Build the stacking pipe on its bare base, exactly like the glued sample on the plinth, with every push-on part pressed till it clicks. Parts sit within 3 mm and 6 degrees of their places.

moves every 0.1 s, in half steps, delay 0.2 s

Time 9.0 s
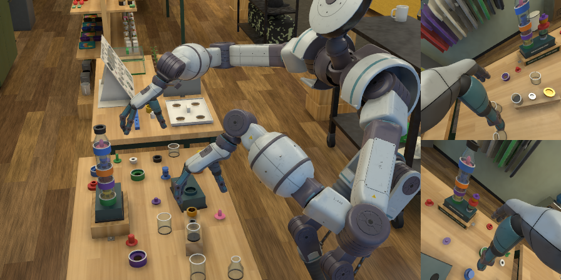C527 R434717694499600500406499467119t521486652i530630654m506630655e507683806 L491722586501600500594499533119t522514652i530370654m506370654e594716530

B476486528
B488493514
hold
hold
hold
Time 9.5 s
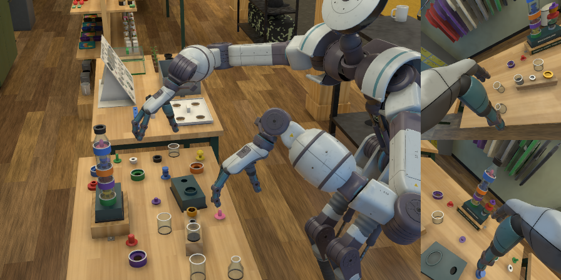C527 R445717685499600500410499456119t521486652i530630654m506630655e504683803 L514721584500600500590500544119t522514652i530370654m506370654e627716541

hold
hold
hold
hold
hold
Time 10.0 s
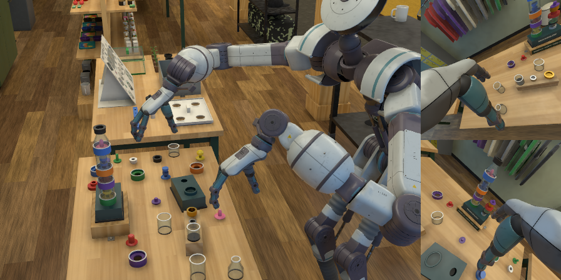C527 R444717684499600500410499456119t521486652i530630654m506630655e504683803 L513722583501600500590499544119t522514652i530370654m506370654e626716541

E496496
E478478
E453453
E435435
E437438
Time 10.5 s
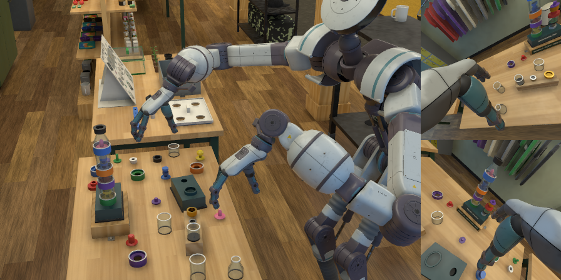C527 R444718684499600500410499456119t521486652i530630654m506630655e504683803 L513722583501600500590499544119t522514652i530370654m506370654e626716541

E458459
hold
hold
hold
hold
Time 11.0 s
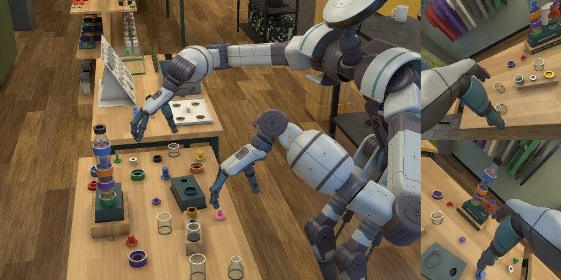C527 R444718684499600500410499456119t521486652i530630654m506630655e504683803 L513722583501600500590499544119t522514652i530370654m506370654e626716541

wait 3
Ri501500500
Ri502500500m501500500
Ri503500500m502500500
Rm503500500
hold
hold
Ri501500500
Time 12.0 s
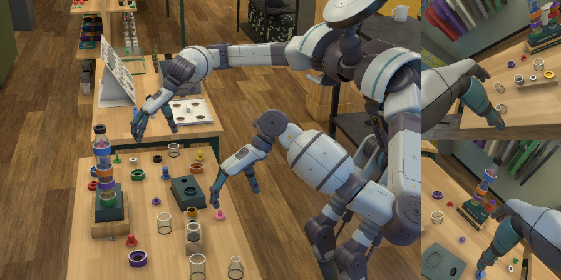C527 R444718684499600500410499456119t521486652i533629654m508630655e504683803 L513722583501600500590499544119t522514652i530370654m506370654e626716541

hold
R500498500t500502501i500495501m500498500 L500498500
R498492502t500505501i500491501m500494500 L500490500
R495490507t500509501i500489500m500491500 L500480500
R487498516500502500500t500511501i500490500m500489500 L500466500
R477514526500504500500t500511501i500490500m500489500 L500450500
R470534533500504500500i500494500m500489500 L500430500
R467552539500506500500i500495500m500489500 L500416502
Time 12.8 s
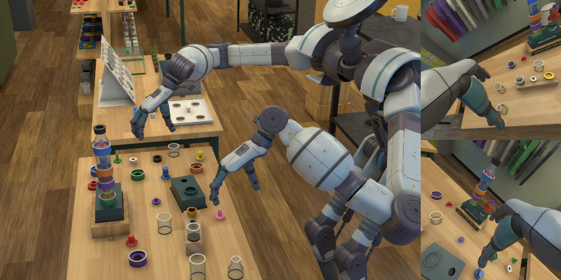C527 R443716686499600500410499457105t521494653i533617654m509621654e504683804 L513718583501600500590499544119t522514652i530370654m506370654e625714541

R462566546500506500500t500502498i500495500m500495500 L500402502e463430479
R457576551500506500500t500505499m500496500 L500396500e478392464
R456580553498506500500t500499500i500499500m500499500 L500392498e486372461
R459584552500508500500t500514500i500492500m500491499 L500394500e487382471
R458586552500508500500t500501500i500499500m500499500 L500396500e492386478
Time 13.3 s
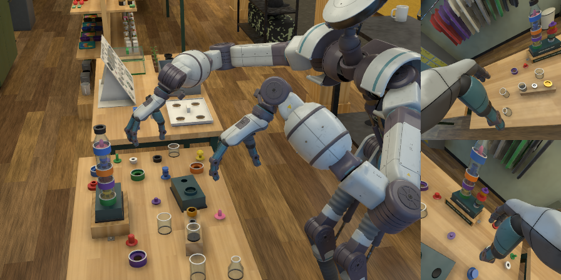C527 R433731697500600501408500461084t522504654i533607655m509608654e509686809 L513695583501600500590499544119t522514652i530370654m506370654e616699536

R457586549500506502500t500502499i500501500 L500400498e497392483
R460588546500506502500t500499500i500503500 L503412492e504408489
R467588539500506500500t500501500i500502500 L509430483e518426489
R474578530t500501500 L518450467
R482570521500504502500 L527468448
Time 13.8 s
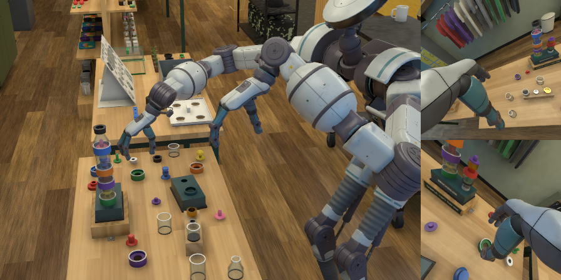C527 R422753710501600500406501467078t522508653i533606655m509606654e512691812 L513668583501600500590499544119t522514652i530370654m506370654e615669531

R490556512 L535484429
R495544507 L541494416
R497530504e499504496 L546500409e591502481
R500516500 L549500407e596500486
L551500405e593496492
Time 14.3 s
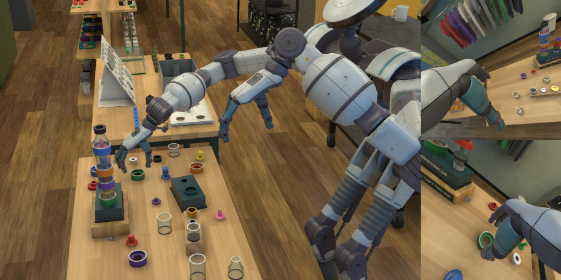C527 R417771716500600500405500470077t522509653i533607655m509606654e514696811 L521660568501600500590499544119t522514652i530370654m506370654e628664527

R500504500 L549500407
L547500407
R500502500 L544502412
L540500422
L536500435
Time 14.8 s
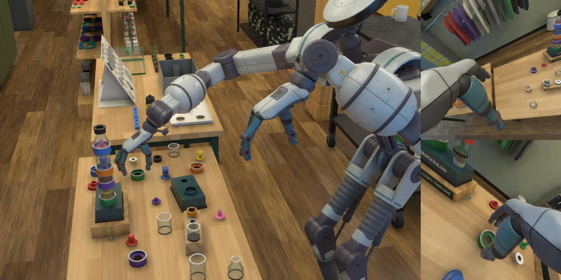C527 R417773716500600500405500470077t522509653i533607655m509606654e513696811 L534660543501600501590499544119t522514652i530370654m506370654e652664525

L527500448498500502500
L519500461
L513500474
L507500485
L503500492
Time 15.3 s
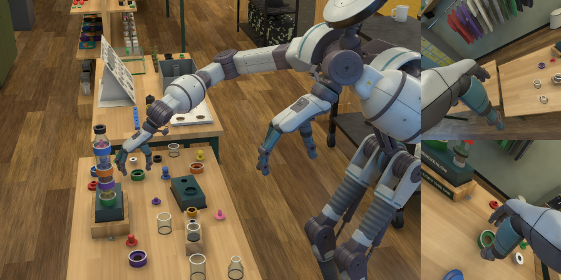C527 R417773716500600500405500470077t522509653i533607655m509606654e513696811 L543660527500600500590500544119t522514652i530370654m506370654e664663526

hold
hold
R502504502
R503508507
R503514509
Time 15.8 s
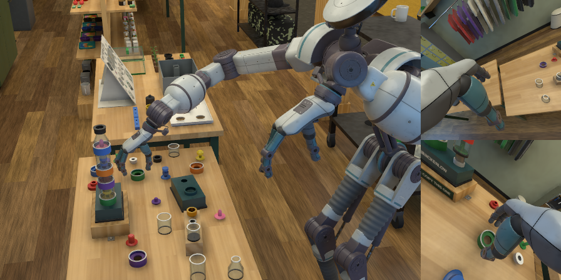C527 R417773716500600500405500470077t522509653i533607655m509606654e513696811 L544660524500600500590500544119t522514652i530370654m506370654e666663526

R503516507
R501520504
R502520502
R500520500
R500518498
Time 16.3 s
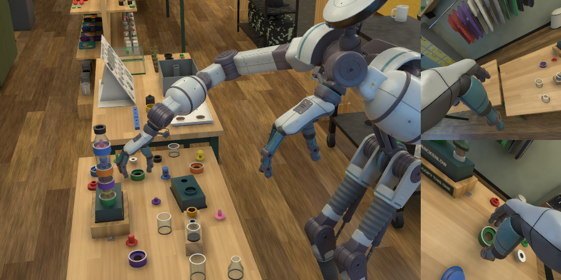C527 R417777717500600500405500470077t522509653i533607655m509606654e514697812 L544660525500600500590500544119t522514652i530370654m506370654e666663526

R500516498
R500512500
hold
hold
hold
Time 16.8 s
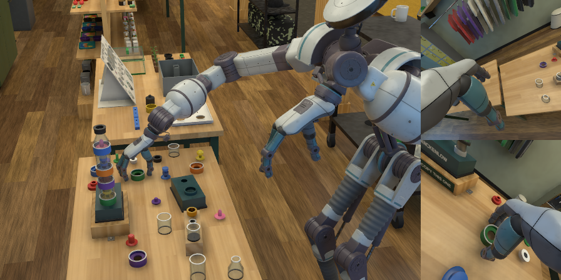C527 R417780717500600500405500470077t522509653i533607655m509606654e514699811 L544660525500600500590500544119t522514652i530370654m506370654e666663526

R500498502t500502500i500499500m500499500
R500490502t500505500i500495500m500495500
R500488500
Rt500505500i500495500m500495500
Rt500504500i500495500m500495500
Rt500504500i500495500m500495500
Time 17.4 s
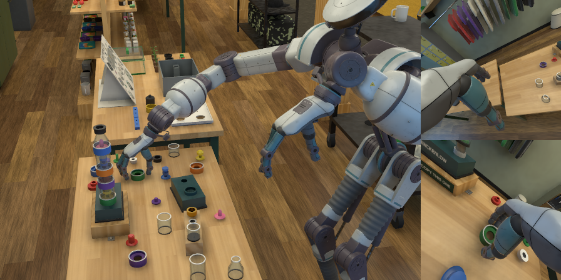C527 R417779717500600500405500470069t522513653i533603655m509602654e514698811 L543660525500600500590500544119t522514652i530370654m506370654e666663526

Rt500504500i500495500m500495500
Rt499504500i500495500m500495500
Rt499504500i500495500m500496500
Rt500504500i500495500m500496500
Rt500499500i500495500m501500500
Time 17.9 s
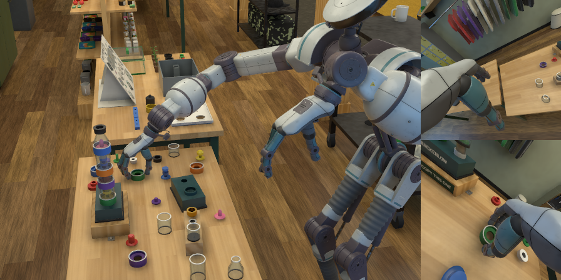C527 R418779717500600500405500470057t522519653i533596655m509595654e514698811 L543660525500600500590500544119t522514652i530370654m506370654e666663526

Rt500501500i500499500
Rt500507499i500498499m500498499
Rt501512499i500497499m500495499
Rt501513498i500495499
Ri499494499m500494499
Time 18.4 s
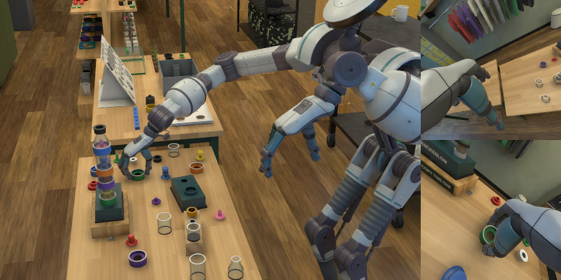C527 R418779717500600500405500470053t521519653i534592655m509594654e514698811 L543660525500600500590500544119t522514652i530370654m506370654e666663526

Rt501512499m499493499
R500492500
R500484500
R505468497
R512454492
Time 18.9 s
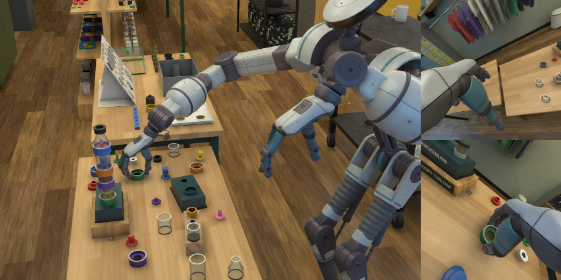C527 R418778717500600500405500470051t521521653i533592654m509593654e514698811 L543660525500600500590500544119t522514652i530370654m506370654e666663526

R522440481500498498500
R533432471500496498500
R546428459500494500500e497474508
R557430451500494500500e495476505
R565434444500494500500e492484499
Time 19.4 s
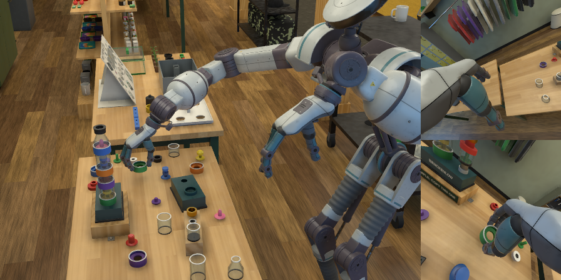C527 R422765713500600500405500468051t521521653i533592654m508593654e515694813 L543660525500600500590500544119t522514652i530370654m506370654e666663526

R567438443500494498500
R567442441500494498500
R568444439500492498500
R570444439500492498500
R570444439500492498500e480494476
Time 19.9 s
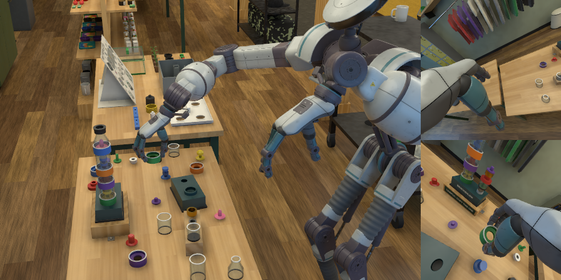C527 R439748699500600500407500463051t521521653i533592654m508593654e513690813 L544660525500600500590500544119t522514652i530370654m506370654e666663526

R570444439500494500500e477494470
R567444441500494500500e476496465
R567448441500492498500t500512498m501494498e474500461
R565450444500492498500e473500459
R558458449500494498500e474502461
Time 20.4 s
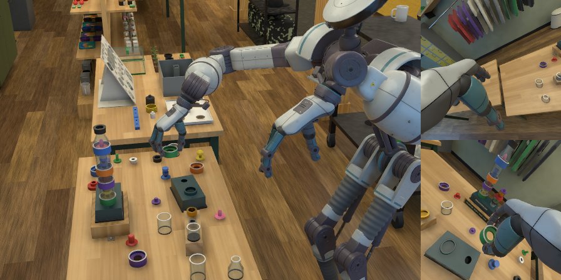C527 R458733683499600500410499457051t521521653i533592654m508593654e508689806 L544660525500600500590500544119t522514652i530370654m506370654e666663526

R550468456500496498500e476500461
R541486464500496500500
R531500473
R519510485
R507512493500498498500
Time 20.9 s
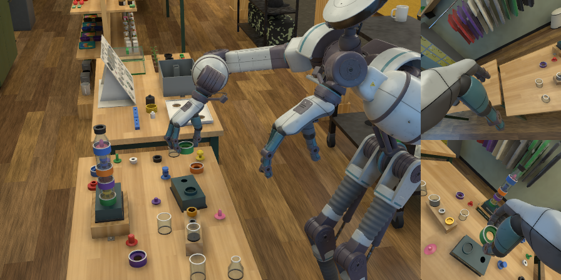C527 R472724670500600500412500453051t521521653i533592654m510593654e502690796 L544660524500600500590500544119t522514652i530370654m506370654e666663526

R502510498
hold
hold
hold
hold
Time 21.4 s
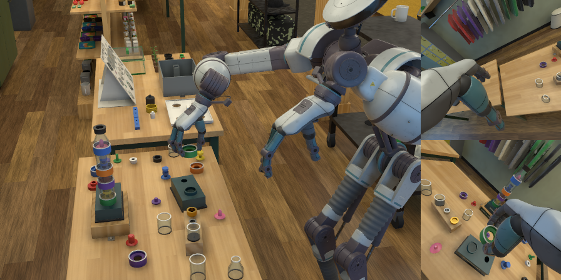C527 R475726668500600500412500452051t521521653i533592654m510593654e501691795 L543660525500600500590500544119t522514652i530370654m506370654e666663526

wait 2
R500506500
R500514500
R500528500
R498540500
R498554500
R500562500
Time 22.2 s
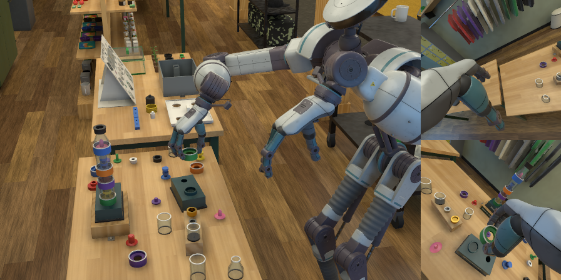C527 R475730668501600500412501452051t521521653i533592654m510593654e502693795 L544660524500600500590500544119t522514652i530370654m506370654e666663526

R500566500e511520506
R500562500e509518506
R500552500e510518504
R502542500e508516503
R500524500
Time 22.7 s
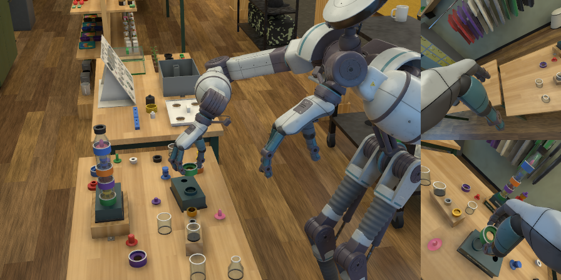C527 R474746668501600500412501452051t521521653i533592654m510593654e504698796 L543660525500600500590500544119t522514652i530370654m506370654e666663526

R500516500
hold
hold
R500500500
hold
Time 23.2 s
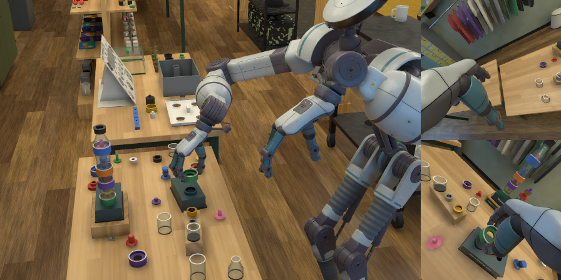C527 R475751668501600500412501452051t521521653i533592654m510593654e505701796 L543660525500600500590500544119t522514652i530370654m506370654e666663526

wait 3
R500510500
R500520502502500500500
R500532502
R500536500502500500500
R500536500
R500532500
R500526500
